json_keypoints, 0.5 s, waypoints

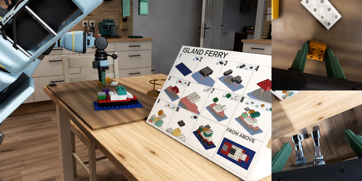R 419 -199 371, 0 0 -100, 0 -100 0, 110. L 510 544 34, 0 -1 -100, 6 -100 1, 34. Base. Camera 190 -823 341, 34 91 -25, 94 -35 0
{"right": {"points": [419.1, -198.8, 490.9, 419.1, -133.7, 370.9, 419.1, -263.7, 370.9]}, "left": {"points": [509.6, 545.5, 153.6, 511.7, 517.3, 33.8, 508.4, 571.3, 33.3]}, "base": [0.0, 0.0, 0.000]}

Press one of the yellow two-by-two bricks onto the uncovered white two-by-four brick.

{"right": {"points": [419.4, -198.6, 490.7, 419.4, -133.5, 370.7, 419.4, -263.5, 370.7]}, "left": {"points": [506.0, 523.4, 167.9, 507.5, 502.5, 48.1, 505.2, 541.9, 47.7]}}
